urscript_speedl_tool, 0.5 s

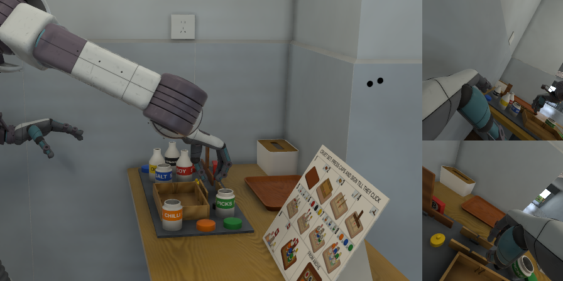R 13 579 1816, 11 99 3, 97 -11 20, 21, tips 22 38 153, 34 79 154, 9 79 155. L -477 533 1982, 85 38 -37, -49 29 -82, 119, tips 21 14 152, 30 -130 154, 6 -130 154. Base. Camera 672, 1 25 97, 100 -2 0

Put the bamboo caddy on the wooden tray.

speedl(in_tool([-0.055, -0.218, -0.036, 0.07, 0.00, 0.01]), a=5) # right
rq_move(209) # right
set_thumb([0.000, 0.000, 0.000]) # right
set_index([0.000, 0.000, 0.000]) # right
set_middle([0.000, 0.000, 0.000]) # right
speedl(in_tool([0.000, 0.000, 0.000, 0.00, 0.00, 0.00]), a=5) # left
rq_move(0) # left
set_thumb([0.000, 0.000, 0.000]) # left
set_index([0.000, 0.000, 0.000]) # left
set_middle([0.000, 0.000, 0.000]) # left
set_base([0.000, 0.000, 0.000])
